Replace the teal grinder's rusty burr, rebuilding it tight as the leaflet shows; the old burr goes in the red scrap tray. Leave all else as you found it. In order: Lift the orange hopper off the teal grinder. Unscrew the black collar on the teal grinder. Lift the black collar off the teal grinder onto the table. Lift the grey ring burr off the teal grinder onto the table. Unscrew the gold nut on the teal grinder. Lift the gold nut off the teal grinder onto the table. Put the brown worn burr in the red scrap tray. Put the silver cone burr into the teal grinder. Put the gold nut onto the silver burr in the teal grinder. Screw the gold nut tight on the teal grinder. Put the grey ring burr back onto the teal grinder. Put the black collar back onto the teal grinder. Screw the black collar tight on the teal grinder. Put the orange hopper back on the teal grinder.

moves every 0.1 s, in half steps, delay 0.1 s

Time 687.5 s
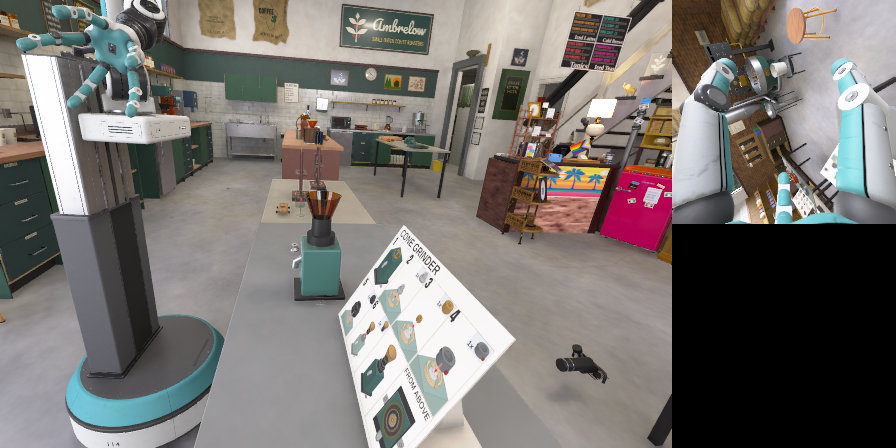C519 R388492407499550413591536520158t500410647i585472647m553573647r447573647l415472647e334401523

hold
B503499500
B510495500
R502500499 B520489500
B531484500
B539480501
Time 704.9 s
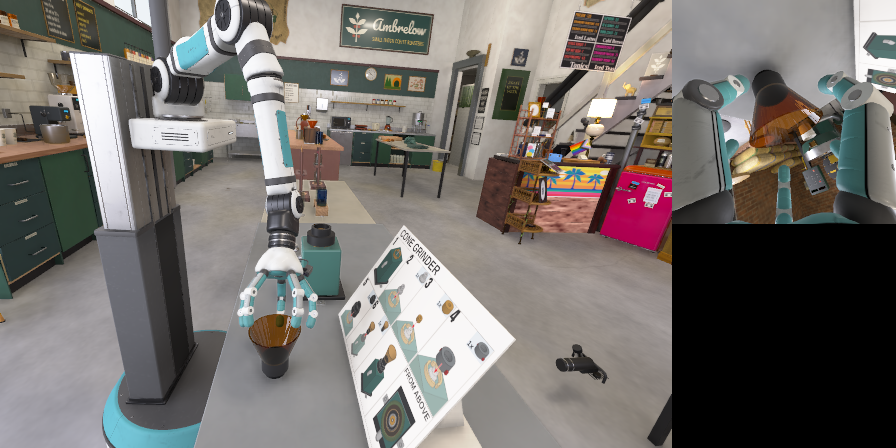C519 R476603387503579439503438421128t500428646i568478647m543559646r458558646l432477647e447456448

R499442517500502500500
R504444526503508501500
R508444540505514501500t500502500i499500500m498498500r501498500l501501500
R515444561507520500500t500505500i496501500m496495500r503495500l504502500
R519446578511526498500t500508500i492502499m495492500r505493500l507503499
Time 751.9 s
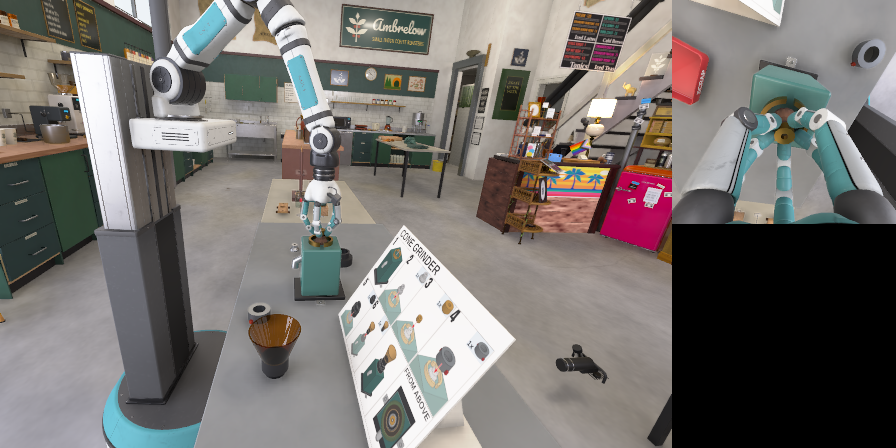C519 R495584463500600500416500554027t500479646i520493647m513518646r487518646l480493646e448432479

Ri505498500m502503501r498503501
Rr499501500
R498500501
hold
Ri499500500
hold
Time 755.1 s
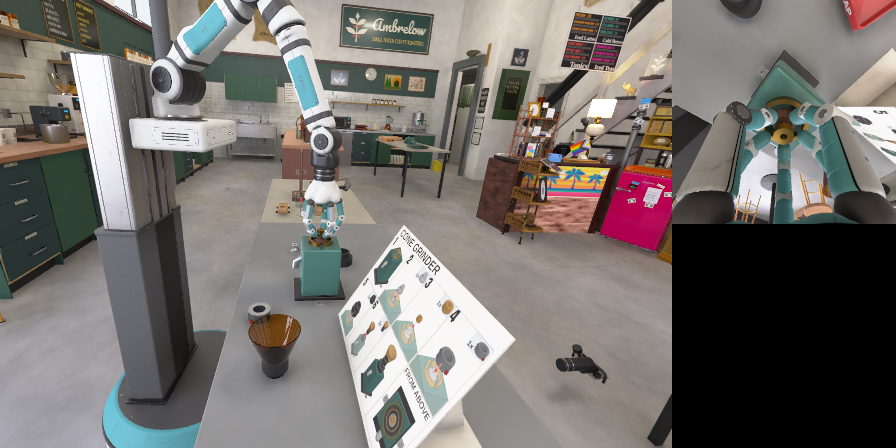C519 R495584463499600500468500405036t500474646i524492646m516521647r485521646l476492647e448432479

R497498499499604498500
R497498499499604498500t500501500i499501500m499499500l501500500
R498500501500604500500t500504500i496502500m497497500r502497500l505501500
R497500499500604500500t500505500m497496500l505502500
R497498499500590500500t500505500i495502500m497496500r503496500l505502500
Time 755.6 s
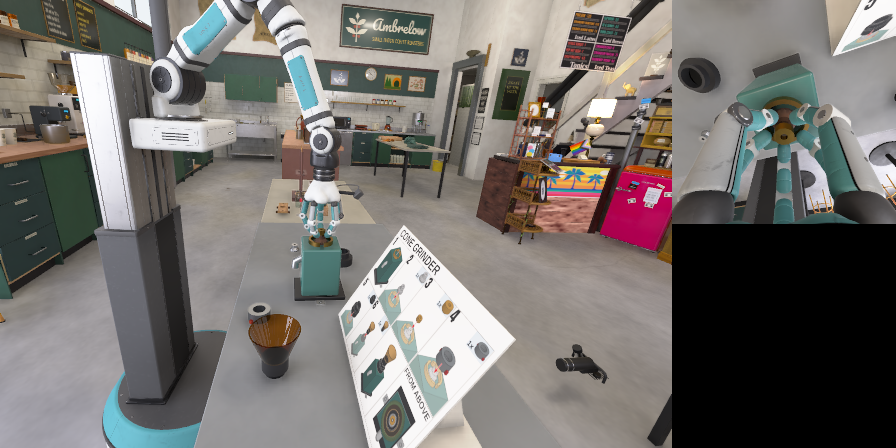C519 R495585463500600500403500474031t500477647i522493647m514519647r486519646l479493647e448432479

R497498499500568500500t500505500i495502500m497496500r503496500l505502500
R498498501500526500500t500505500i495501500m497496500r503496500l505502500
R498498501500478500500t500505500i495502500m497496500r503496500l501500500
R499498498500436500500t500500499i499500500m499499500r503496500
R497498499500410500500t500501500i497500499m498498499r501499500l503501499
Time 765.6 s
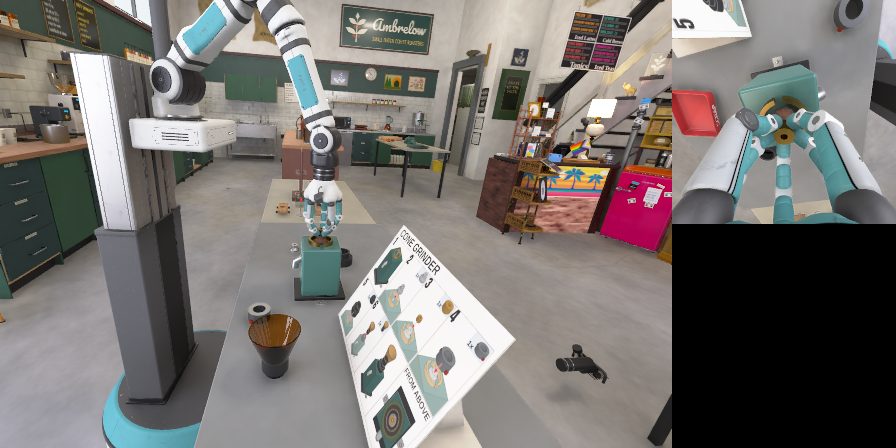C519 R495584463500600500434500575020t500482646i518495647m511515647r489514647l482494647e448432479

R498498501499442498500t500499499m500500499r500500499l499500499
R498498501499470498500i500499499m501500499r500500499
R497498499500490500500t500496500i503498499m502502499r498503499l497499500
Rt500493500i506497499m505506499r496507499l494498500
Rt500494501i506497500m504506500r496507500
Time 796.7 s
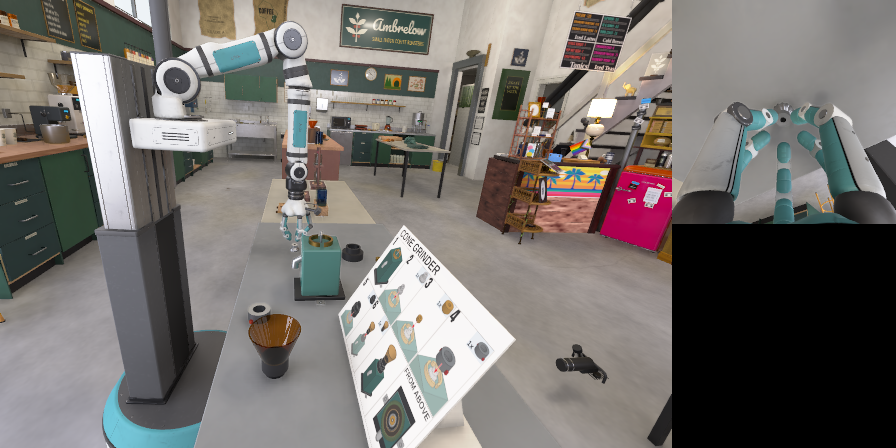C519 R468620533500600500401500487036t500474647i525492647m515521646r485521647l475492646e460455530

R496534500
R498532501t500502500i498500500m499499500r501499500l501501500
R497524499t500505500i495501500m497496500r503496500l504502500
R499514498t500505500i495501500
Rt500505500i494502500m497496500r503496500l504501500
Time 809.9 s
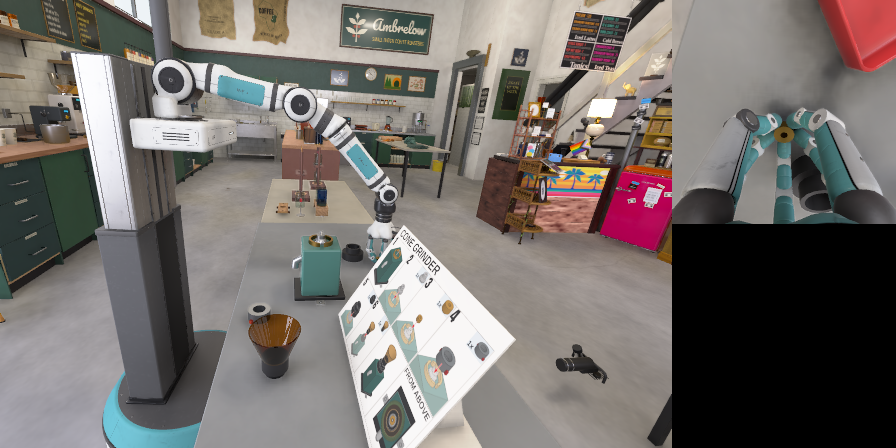C519 R548630519500600500401500514022t500481647i517494647m512515648r489515648l483494648e472500510

Rt500508497i493503495m493491495r505492495l509503495
Rt500512495i487504492m490486492r509487492l515505492
R497494499l515505492
R496484498
R492470491i489504494
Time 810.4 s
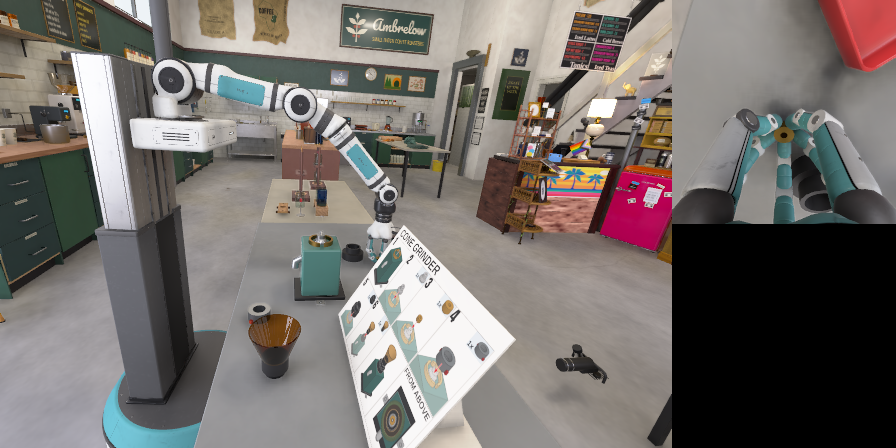C519 R548629519500600500401500514019t500482647i516494646m510514647r490514647l484494647e472498510

R481458481l513505493
R470444469500504500500
R458436457500508500500t500511494i488504493m491486491r508488492l514505492
R449432447500510500500
R443432441501510502500i487504493m490485491r509487492l514506492
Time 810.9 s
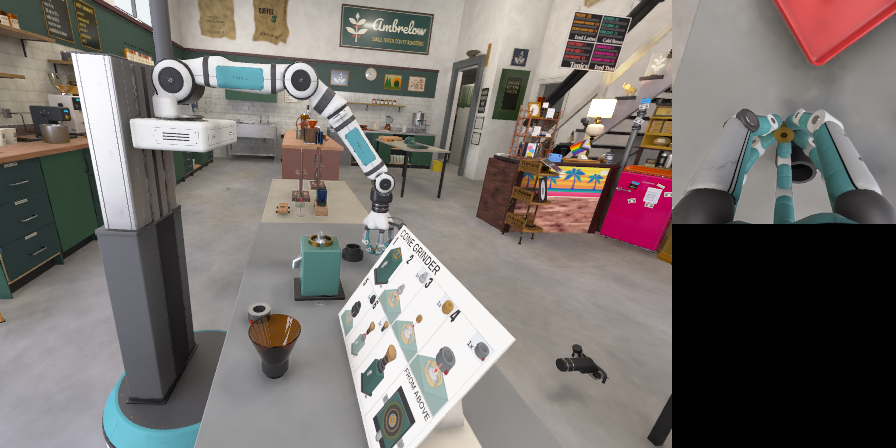C519 R541616511501600500402501518019t500482647i516494646m511514647r490514647l484494647e471475506

R442430439501510502500t500513494i486505492m489484490r509486491l516506491
R442432439500510500500t500514493i484505491m488482488r510484490l518507490
R441432440500512500500t500514492i484506490r510484489l518507489
R441432440499512503500m488482487
R442432439499512503500
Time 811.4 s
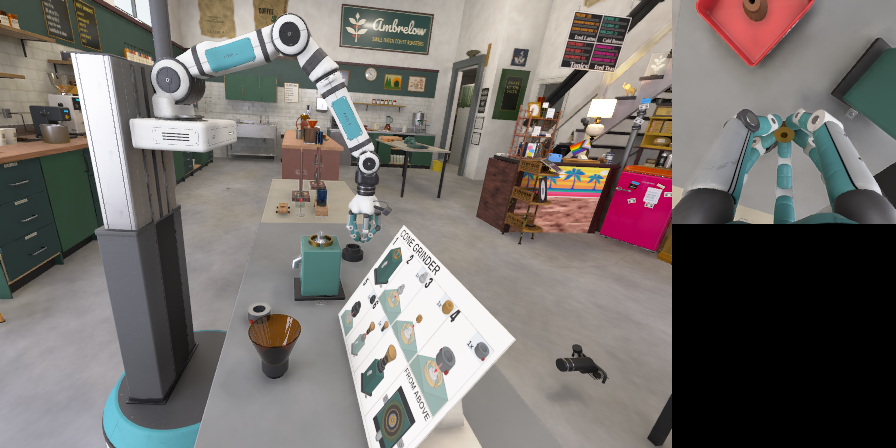C519 R525598495501600500404501528019t500483647i516495646m511514647r491514647l484495647e463450496

R441436437500514500500
R439440437500516500500
R436444436499516503500
R436452431499516503500
R434460430500518500500
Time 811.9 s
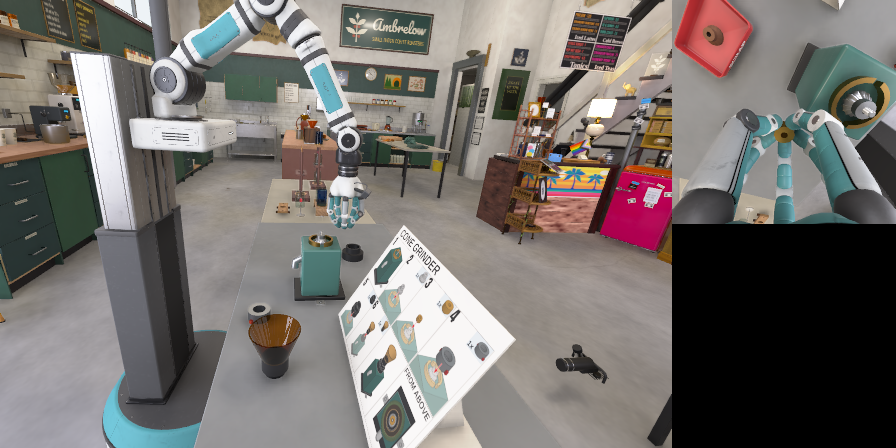C519 R509582478501600500409500541018t500483647i516495646m510514647r491514646l484495647e451433487

R439472437500518500500
R448486448499514503500
R464504463499510503500t500514492i485505491m488481487
R477514477500506500500
R488514488500504500500
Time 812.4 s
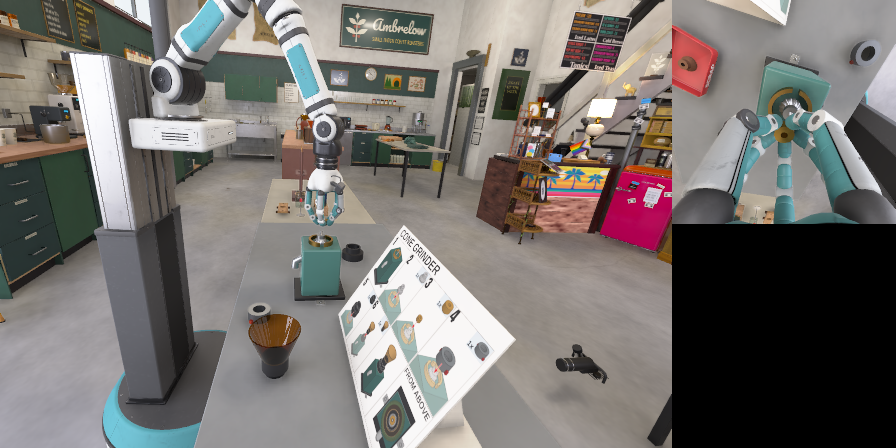C519 R495578464500600500415500553018t500483647i516495646m510514647r491514646l484495647e445428480

R495508496
R498504501
R498500501
hold
hold
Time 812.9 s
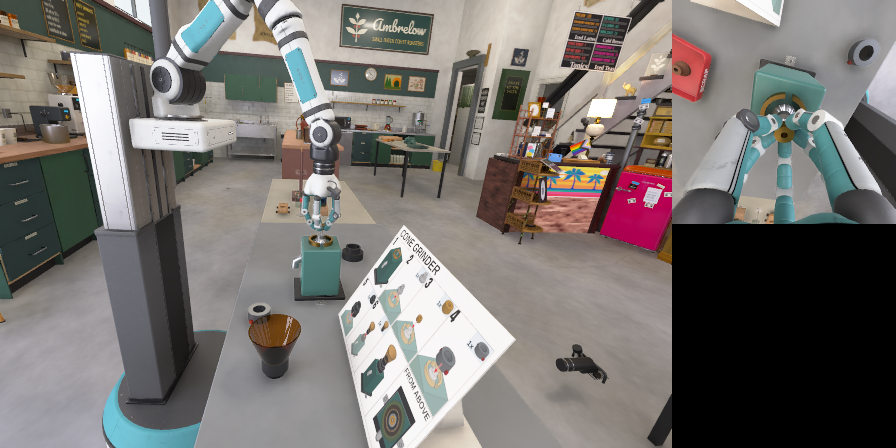C519 R495580463500600500416500554018t500483647i516494646m511514647r491514646l484495647e446429480

hold
hold
R498498501
Ri486505492m489480486r509484490
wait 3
R498500501
R498502501
R498504501
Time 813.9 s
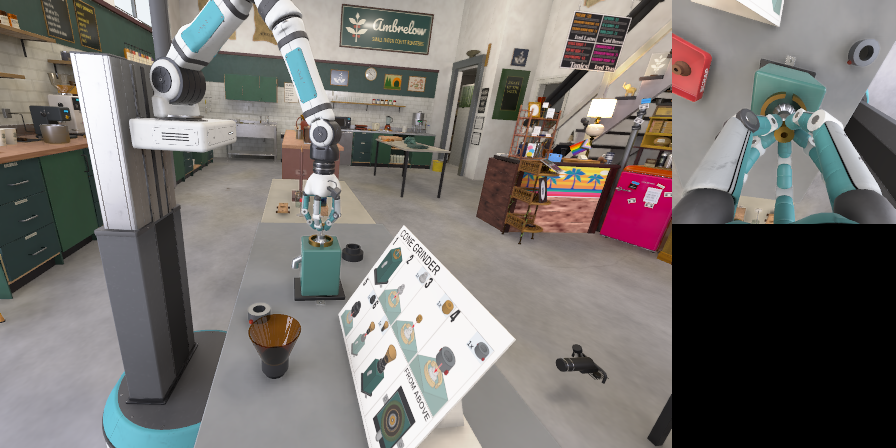C519 R495580463500600500416500554018t500483647i516494646m511514647r491514646l484495647e446430480

R497508499
R497510499
R497508499
R498506501t501515491i486506492m487481486
hold
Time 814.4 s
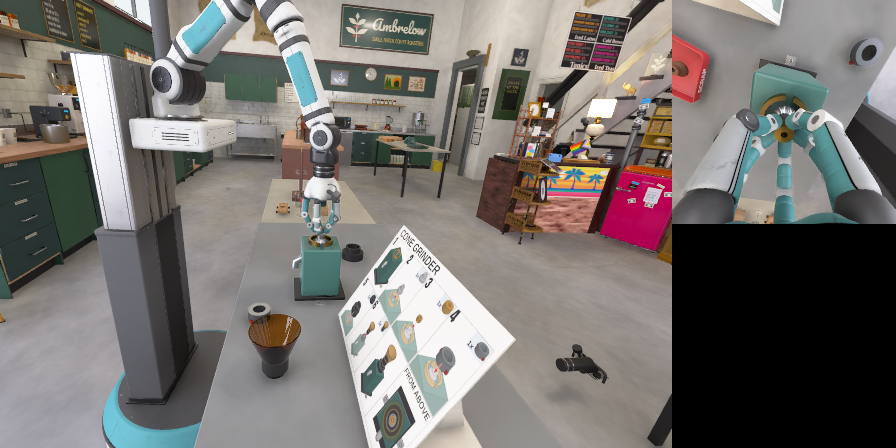C519 R495583463500600500416500554018t500482647i516494646m511513647r491514646l484494647e447431479

hold
hold
R497500499500522500500
R497500499500550500500
R497500499500576500500
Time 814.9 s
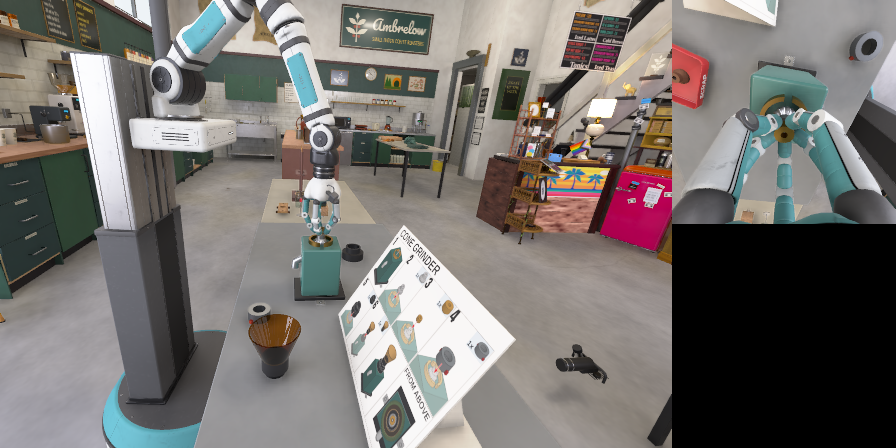C519 R495583463500600500427500568018t500482646i516494646m511514647r491514646l484495647e447431479

R497500499500594500500
R497500499500602500500
R497500499500604500500
R497500499500604500500
R497500499500604500500
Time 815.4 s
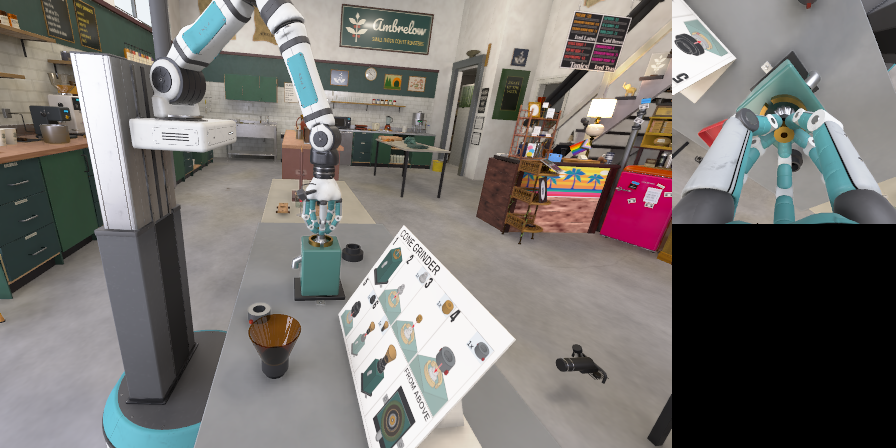C519 R495583463500600500512500599018t500482646i516494646m511514647r491514646l484495647e447431479

R497500499500604500500t501516492i487506493m488480486r507484491l517506490
R497500499500604500500
R496500500500604500500
R497500499500604500500
R497500499500606500500t501516491m488480485r508484490
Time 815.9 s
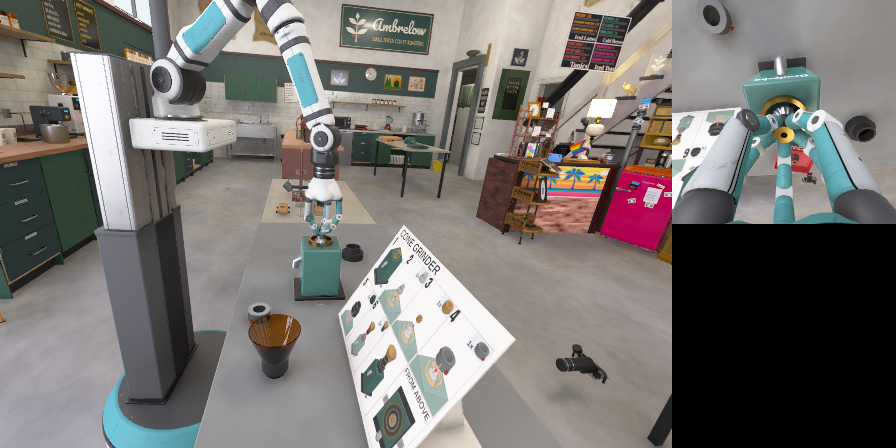C519 R495583463500600500589500546018t500483647i516494646m511514647r490514647l484495647e447431479

R497500499500606500500
R497500499500604500500
R497500499500604500500
R497500499500604500500
R497500499500604500500
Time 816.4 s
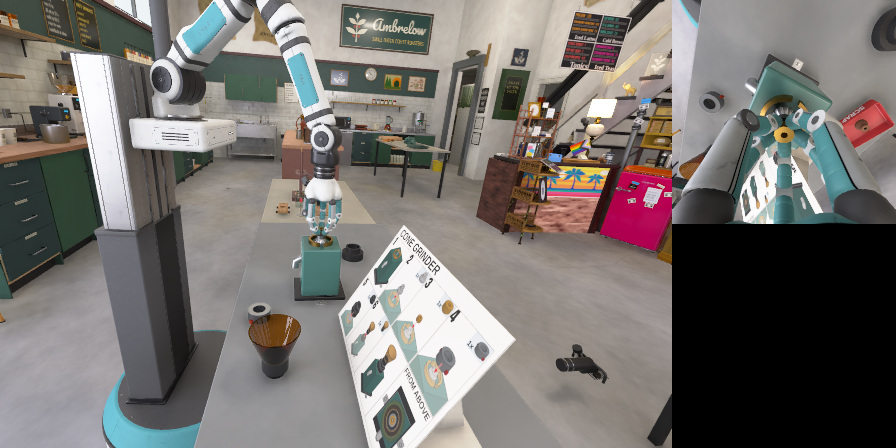C519 R495583463499600500587501451018t500483647i516494646m511514647r491514647l484495647e448431479

R497500499499604498500
R498500501499604498500
R498500501500604500500t501516491
R497500499502604499500t501516491i488506493
R497500499500606500500t501516491
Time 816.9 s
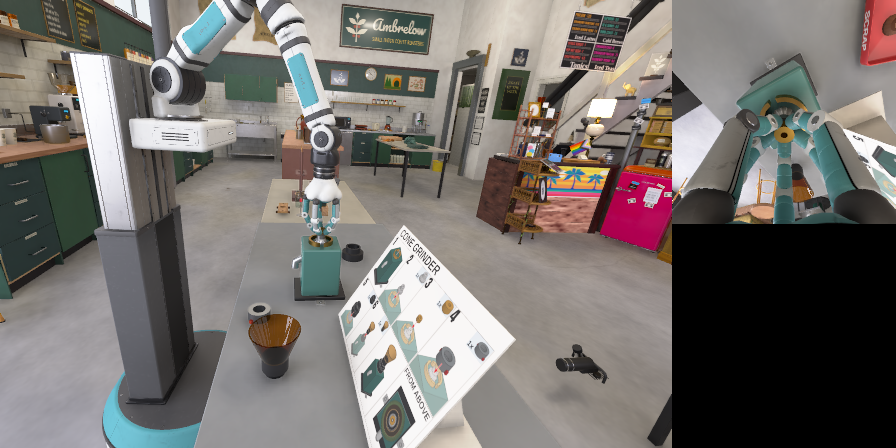C519 R495583463500600500507500400018t500483647i516494646m511514647r491514647l484495647e447431479

R497500499500606500500t501516491
R497500499500604500500t501516490
R497500499499604498500t501516491m487479485
R497500499500604500500t501514492i489505494m489482488r507486492l515505492
R497500499500604500500t500506497i495502498m495492496r503494497l506502497
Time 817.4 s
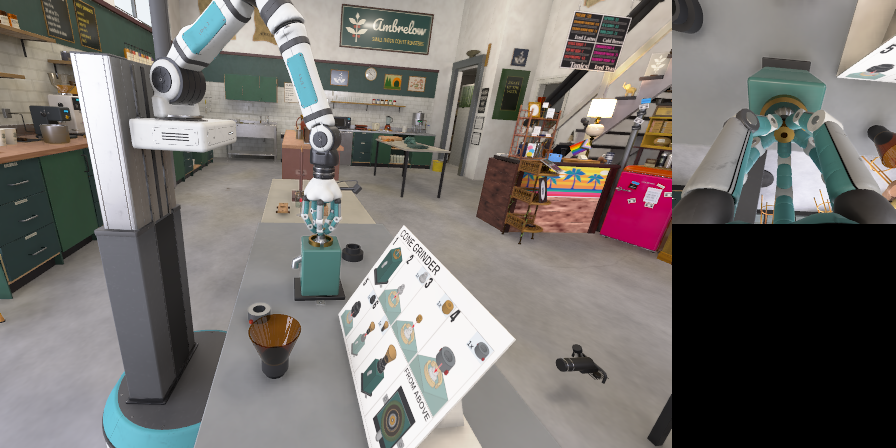C519 R495583463500600501421500439018t500483647i517494646m511514647r491514647l484494647e447431479

R497500499500604500500t500499500i501500500m501500500r500501500l499500500
R497500499500590500500m500501500
R497502499500568500500m500501500r499500500
R497502499500542500500t500500499i501500500m500501500r499500500l500500499
Rt500498500i502500500m501502500r498501500l498499500
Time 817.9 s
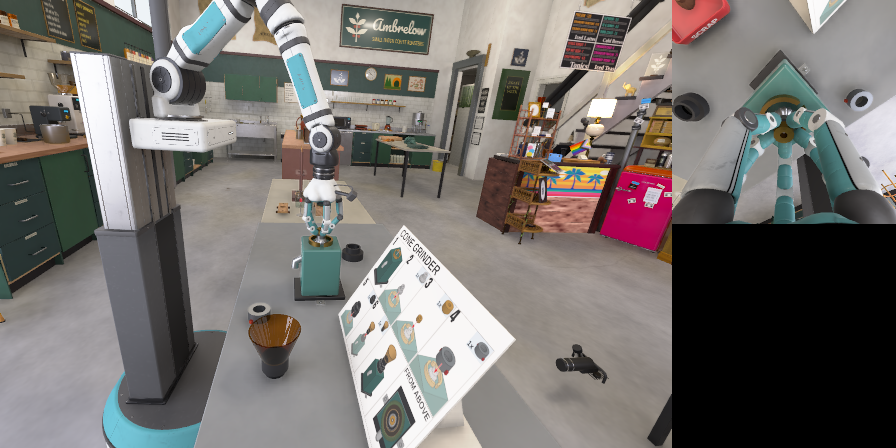C519 R494583463500600501400500507022t500480647i519493647m512515647r490516647l482494647e447432479

Rt500494499i506499499m503505499r495505499l494497499
Rt500492499i508498499m504506499r495506499l491497499
Rt500495500i505499500r496505500l494498500
R500498500500496500500t500499500m502503500r498502500
R500498500500478500500
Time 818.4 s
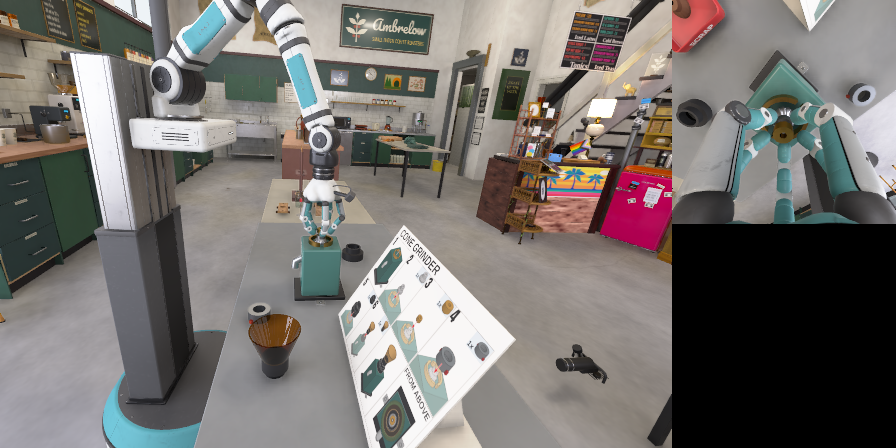C519 R494584463500600501400500507036t500473646i525492647m516521646r485521646l475491646e448432479

R500498500500452500500t500501500
R497498499499426498500l501501500
R497498499499406498500
R497498499500398500500
R500498500500396500500
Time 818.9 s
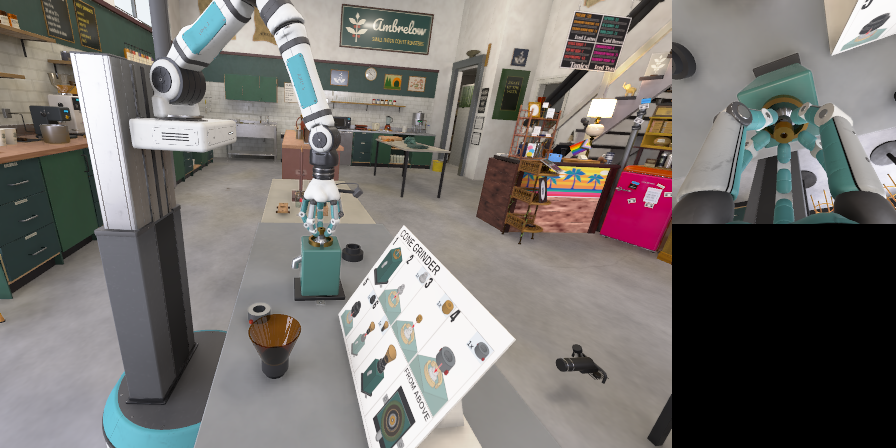C519 R495583463500600500420500440036t500474646i525492647m516521646r485521646l475492647e447432479

R497498499500396500500
R497498499500396500500
R497500499500396500500
R498500501500396500500
R498498501500396500500
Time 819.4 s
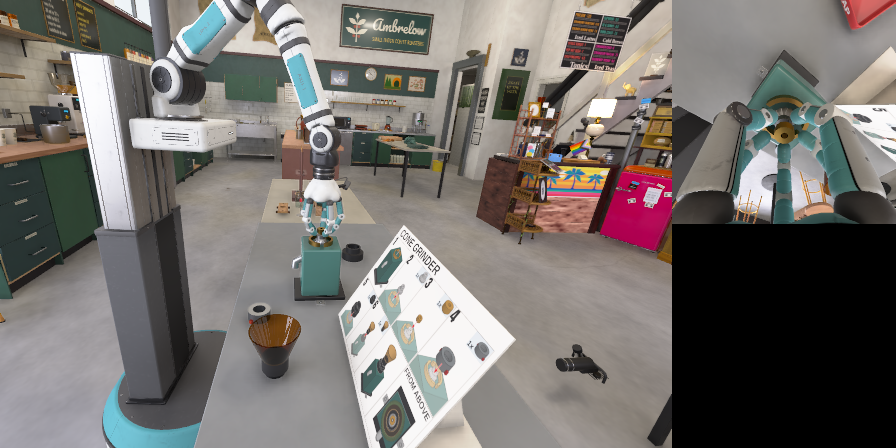C519 R494584463500600500506500400036t500474646i525492647m516521646r485521646l475492647e448432479

R499498498500396500500
R499498498500396500500
R497498499500396500500
R498498501500396500500
R498498501500396500500
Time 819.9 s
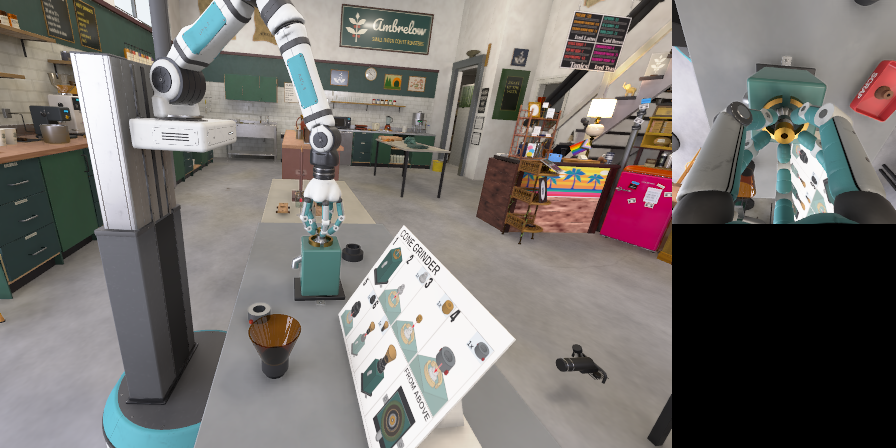C519 R495583463500600500586500450036t500474646i525492647m516521646r485521646l475492647e448432479

R497498499500396500500
R497498499500396500500
R499500498500396500500
R500500500500396500500
R497498499500396500500
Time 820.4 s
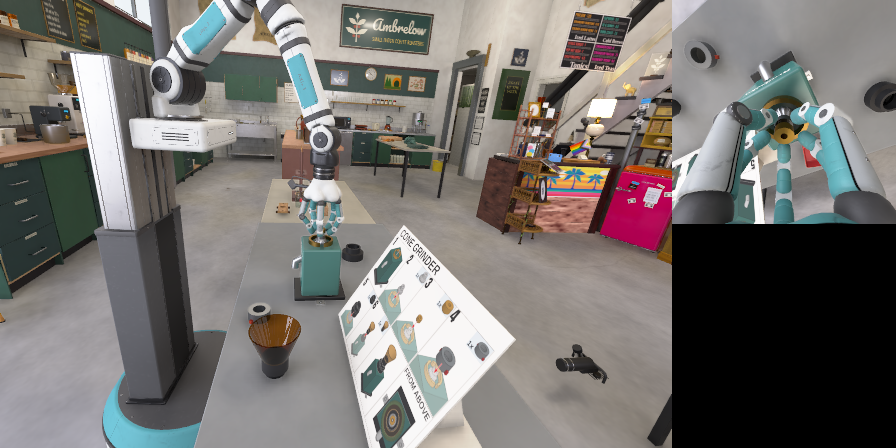C519 R495584463500600500590500544036t500474646i525492647m516521646r485521646l475492647e448432479

R497498499500396500500
R497498499500396500500
R498498501499396498500
R498498501499396498500
R497498499500396500500
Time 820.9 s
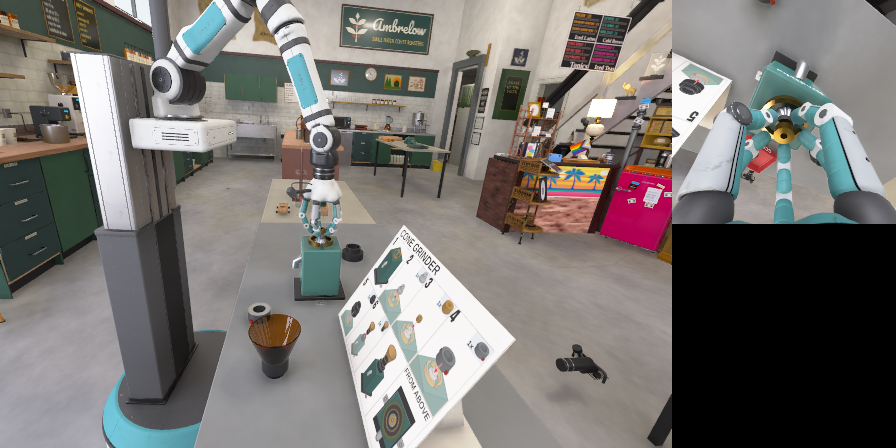C519 R495583463500600500513500599036t500474646i525492647m516521646r485521646l475492647e447431479

R497498499500396500500t500501500i499500500l501500500
R497500499500396500500t500504500i495501500m498497500r502497500l504501500
R497500499500396500500t500505500m497497500l505501500
R499498498500410500500t500505500i495502500m497497500r502497500l505502500
R500498500500432500500t500505500i495502500m497497500r503496500l505502500
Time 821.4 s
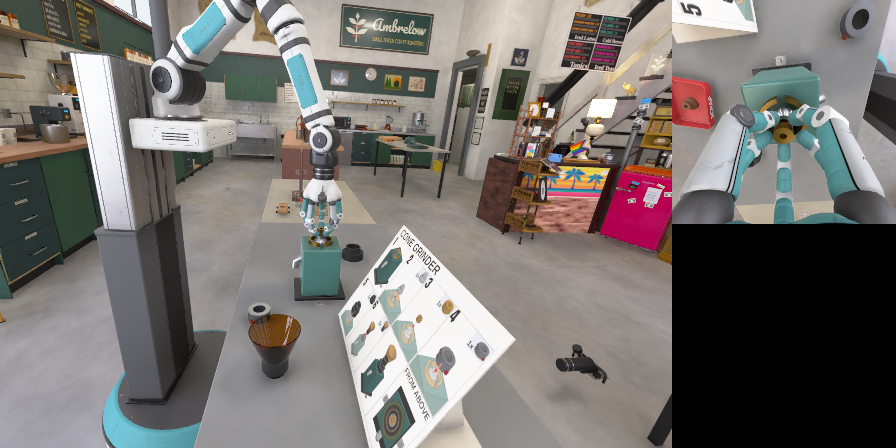C519 R495584463500600500427500569029t500479646i521493647m514519646r487519646l480493647e448432479

R498498501500474500500t500505500i495502500m497496500l505502500
R497498499500522500500t500505500i494502500r503496500l505502500
R497498499500564500500t500500499i494502499m497496500r503496500l506502499
R496498500500590500500t500501499i497501499m500499500r500499500l502500499
R496500500500602500500t500507497i491503495m495494496r504493496l509502495
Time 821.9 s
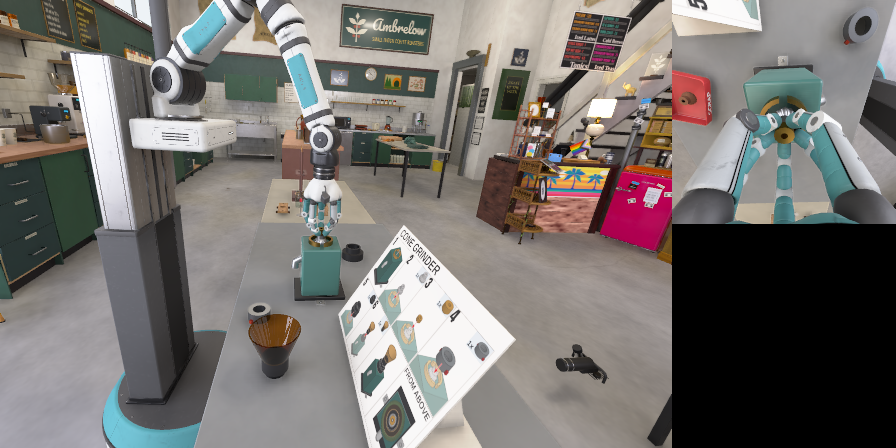C519 R495583463500600500449500586022t500481647i517494648m511515647r489516647l483495648e447431479

R497500499500604500500t500513494i485506490m492489492r508488491l516504490
R498500501500604500500t500515493i482508488m489486490r511485489l520505488
R498498501500604500500
R498498501500604500500t500513493m490487491r509484490
R498498501500604500500r508484490l520504488
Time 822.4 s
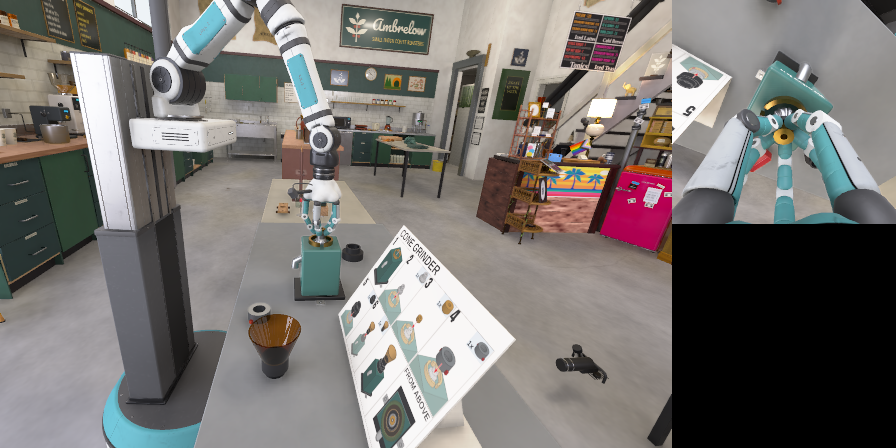C519 R494584463500600500543500590019t500483647i515494647m510514646r490515646l483496647e448432479

R498498501500606500500
R498498501500606500500
R500498500500604500500
R499498498500604500500
R499498498500604500500
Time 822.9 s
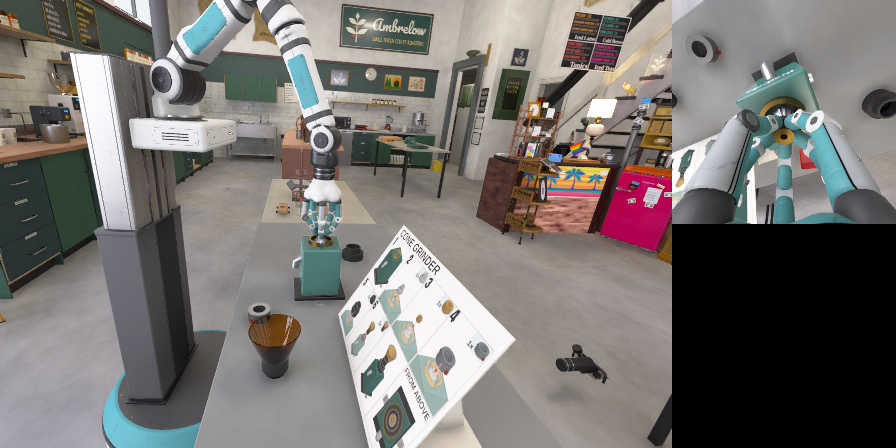C519 R494584463499600500599501513019t500483647i515494647m510514646r490515646l484496647e448432479

R499498498499604498500i484509490r508483490l520503489
R497498499499604498500
R497498499502604499500
R499498498502604499500
R497498499500604500500
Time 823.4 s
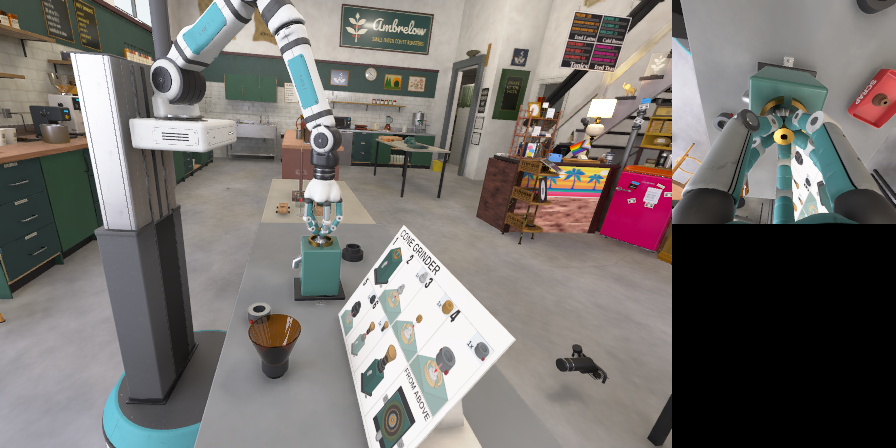C519 R495584463499600500566501425019t500483647i515495647m510515646r490515646l484495647e448432479

R497498499500604500500
R497498499500606500500
R496498498500606500500m492486491r507483489l520504488
R496498498500604500500
R497498499499604498500
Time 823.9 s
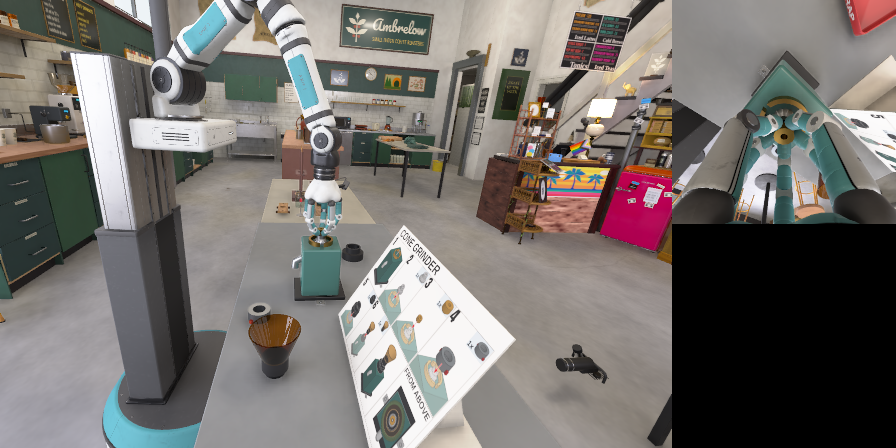C519 R495584463499600501474501404019t500483647i516495647m510514646r490515646l484495647e448432479

R497498499499604498500
R497498499500604500500
R496498500500604500500t500507497i491504495m495493496r504491495l510502495
R496498500500604500500t500501500i499500500m499500500r500500501l501500500
R496498500500594500500t500499500i501500500m500501500r500501500l499500500
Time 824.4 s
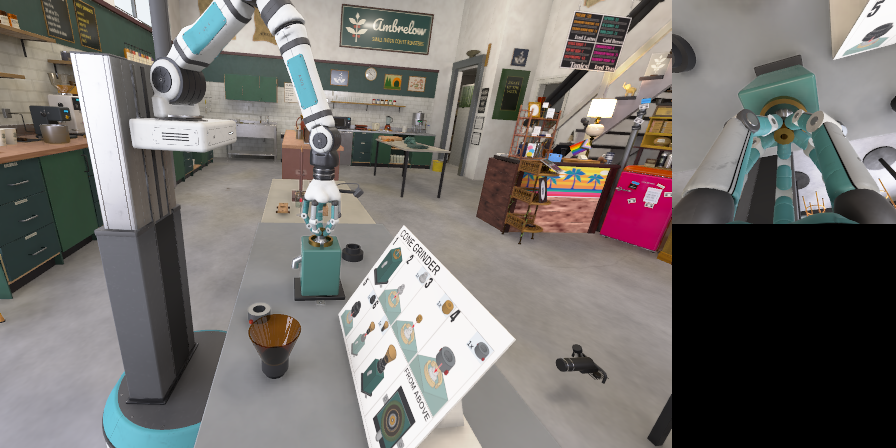C519 R495584463501600500405501468020t500482647i516494647m510515646r489515646l483495647e448432479

R496498500500576500500m500501500r499500500
R497500499500550500500t500499499i501501499m500501499r499500499l500499499
R497500499500524500500m501501499r499501499l499499499
Rt500495499i504500499m503504500r497504500l495498499
Rt500492499i508499499m505506500r496506500l492496499
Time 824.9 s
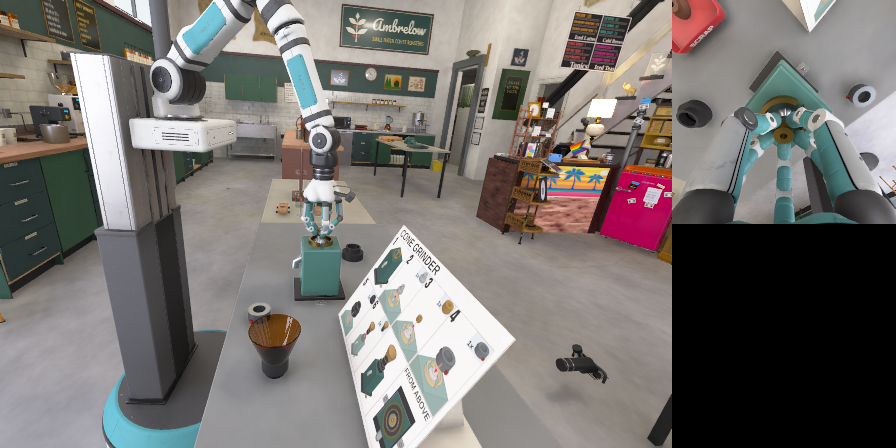C519 R494584463500600500400500509025t500480647i519493647m511517646r488517646l481495646e448432479

Rt500493500i509498499m504504501r496505501l494497500
R500498500500498500500t500497500i505499500r498502500
R500498500500482500500i501499501l499500501
R498498501500460500500
R497498499500434500500i499500500
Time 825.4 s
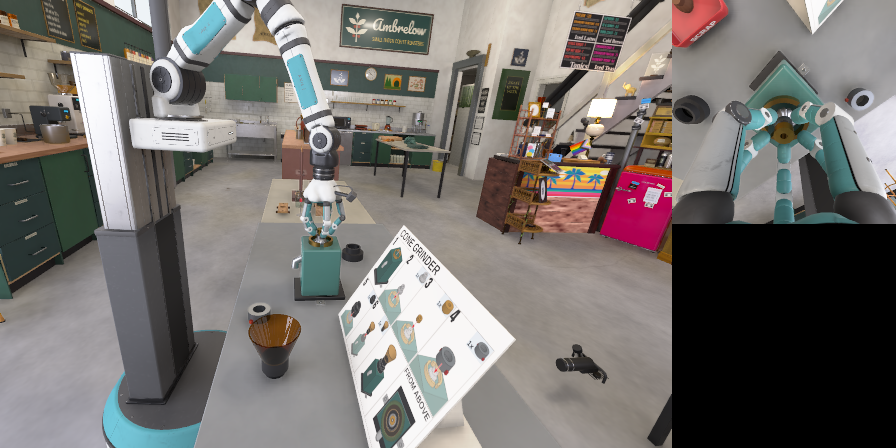C519 R495584463500600500400500494036t500473646i526492647m515521646r485521646l475492647e448432479

R497498499500412500500r500500501
R499498498500400500500
R499498498500396500500
R497498499500396500500
R498498501500396500500
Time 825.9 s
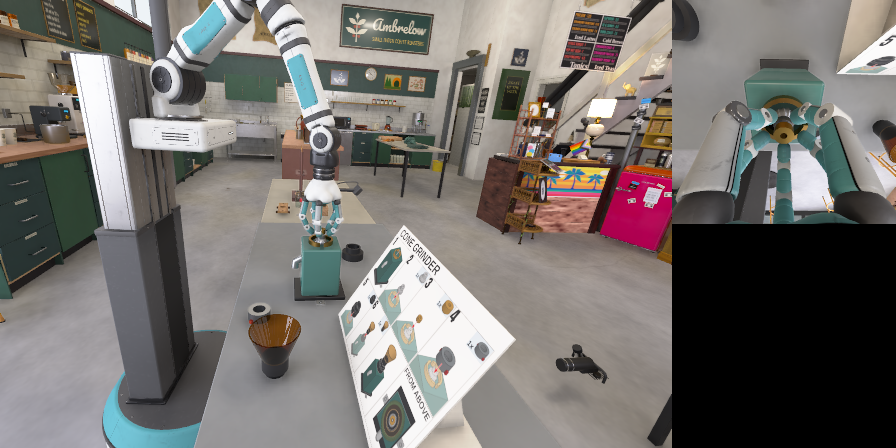C519 R495584463500600500444500417036t500473646i525492646m515521646r485521647l475492647e448432479

R498498501500396500500
R497500499500396500500
R497500499500396500500
R497498499500396500500
R500498500500396500500
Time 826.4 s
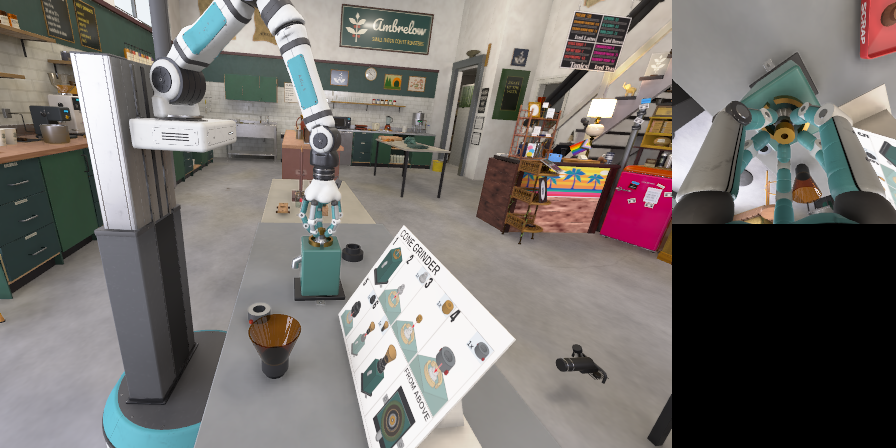C519 R494584463500600500538500408036t500473646i525492646m515521646r485521647l475492647e448432479

R500498500500396500500
R497498499500396500500
R497498499500396500500
R497498499500396500500
R498498501500396500500
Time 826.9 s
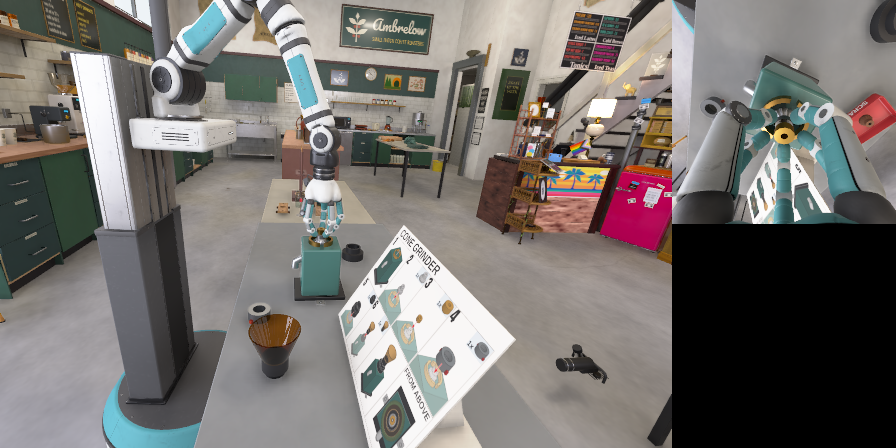C519 R495584463500600500598500481036t500473646i525492646m515521646r485521647l475492647e448432479

R498498501500396500500
R497498499500396500500
R497500499500396500500
R499500498500396500500
R499498498500394500500
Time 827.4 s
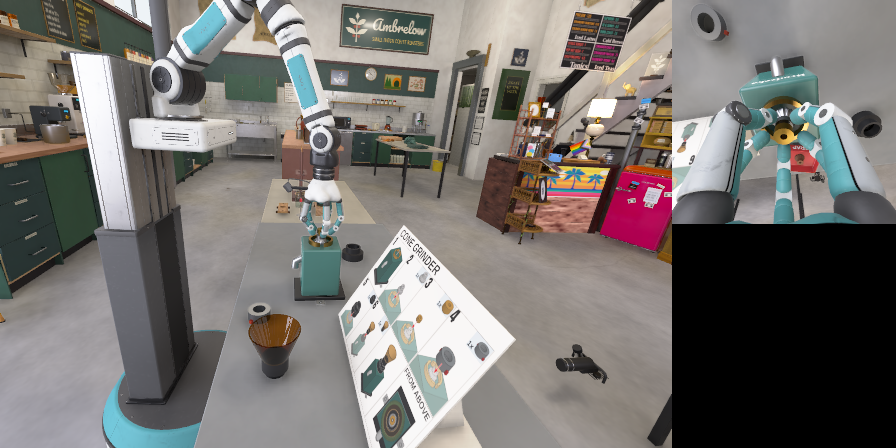C519 R495584463500600500570500571036t500473646i525492646m515521646r485521647l475492647e448432479

R497498499500394500500
R498498501499396498500
R498498501499396498500
R497498499500396500500
R497498499500396500500t500503500i497501500m498498500r503496499l504501499
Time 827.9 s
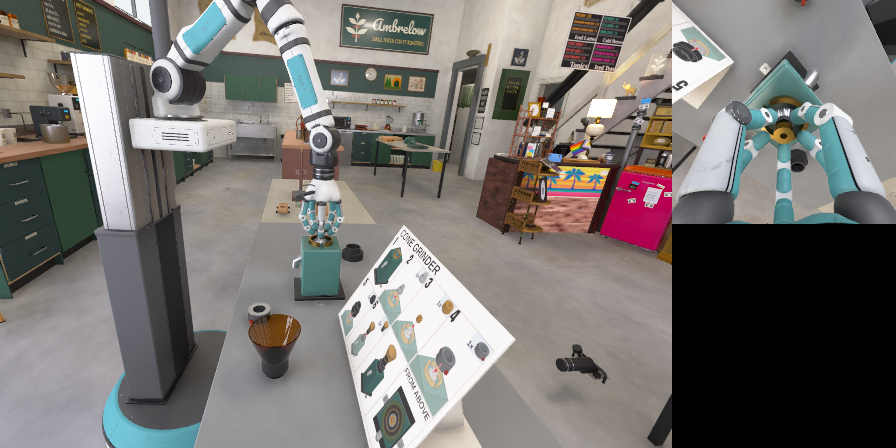C519 R495584463500600500479500598036t500473646i525492646m515521646r485521647l475492647e448432479

R497498499500396500500t500504500i496502500m497496500r504495499l506502499
R497498499500406500500t500504500i496502500l505501500
R499498498500426500500t500504500i495502500m497496500r503496500l504501500
R500500500500460500500t500504500i495501500m497496500r502497500l504501500
R498500501500508500500t500504500i495501500m497496500r502497500l505502500
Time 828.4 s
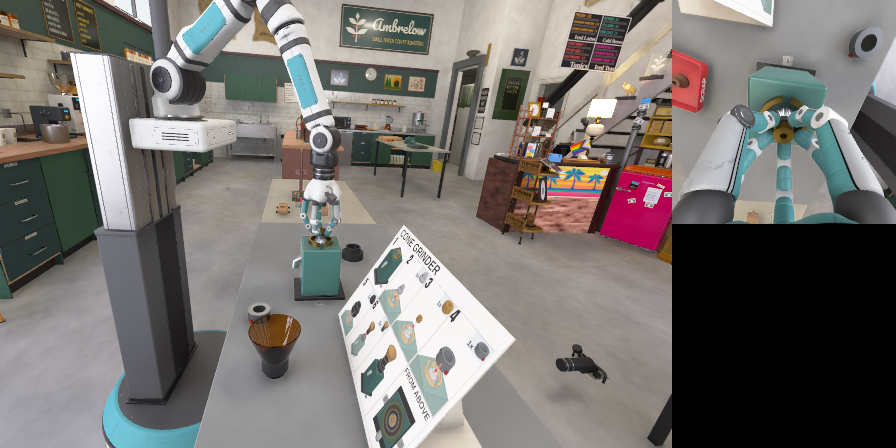C519 R495584463500600500419500559024t500479646i519494647m512516647r489516647l481494647e448432479

R497498499499552498500t500504500i495501500m497496500r499500500l505502500
R497498499499584498500t500499500i500501500m500499500r499501500l502501500
R497498499500600500500t500504498i494503496m496494496r504493496l507501496
R498500501500604500500t500509495i487506492m491489492r509487492l514503492
R498500501500604500500t500513493i482507488m488485488r512484489l519505488
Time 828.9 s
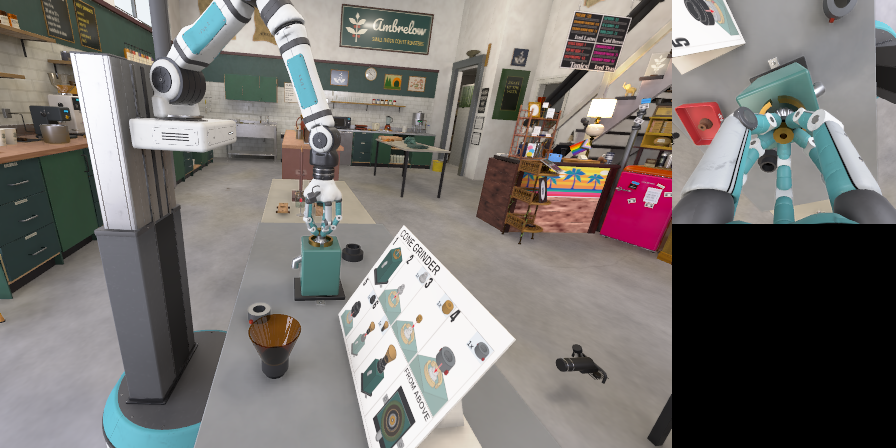C519 R495584463500600499481501598019t500482646i517494646m510513646r489515646l483495647e448432479

R497498499500604500500t500511494i483507489m489486489r511485490l518505489
R499498498500604500500
R497496499500604500500i484507490
R497496499502604499500r510485490
R497498499502604499500
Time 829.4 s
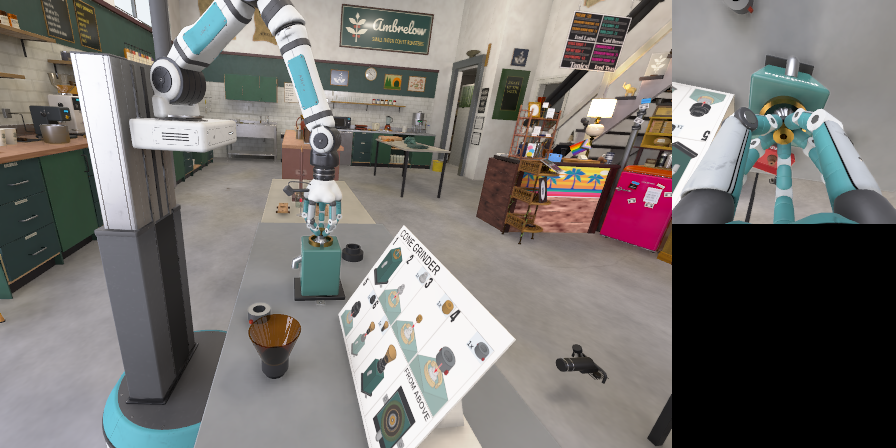C519 R495584463500600500571500571018t500483645i516493646m510513646r490514646l483496646e448432479

R497496499500604500500
R497496499500604500500
R497498499500606500500
R497496499500606500500
R497496499500604500500i484508490l518503490
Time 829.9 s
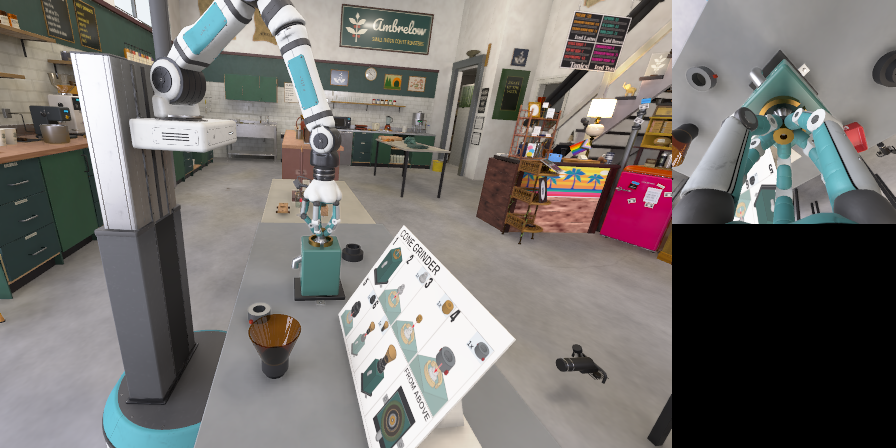C519 R495584463500600500598500480018t500483645i516493646m510513646r490514646l483496646e448432479

R497498499500604500500
R497498499500604500500
R497496499502604499500
R496496500502604499500
R496498500500604500500
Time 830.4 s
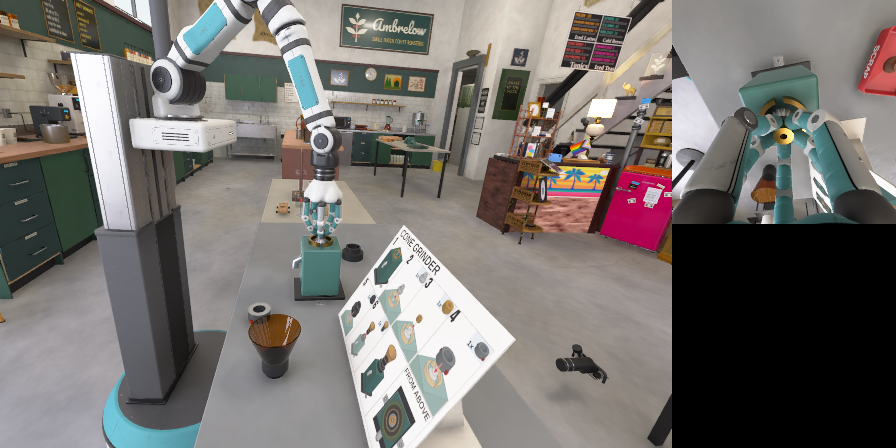C519 R495584463500600500538500407018t500483645i516494646m510513646r490514646l483496646e448432479

R496498500500604500500
R496496500500604500500
R497498499500606500500
R497498499500606500500
R498496501500604500500
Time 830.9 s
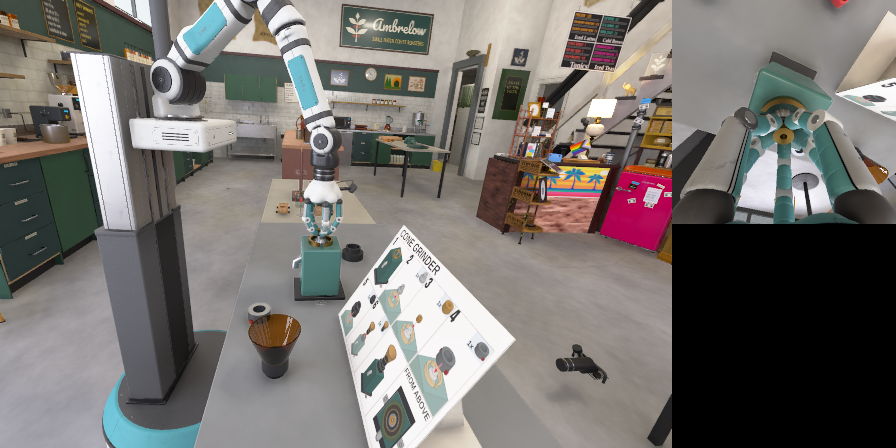C519 R495584463500600500443500418018t500482646i516494646m510513646r490514646l483496646e448432479

R498498501500604500500t500507496i489506494m493491494r507490494l511502494
R498498501500604500500t500502499i497501499m498498499r502497499l503501499
R498498501499600498500t500499500i501500500m500501500r500501500l499500500
R498498501499582498500
R497498499500558500500t500499499i501500499m500500499r499500499
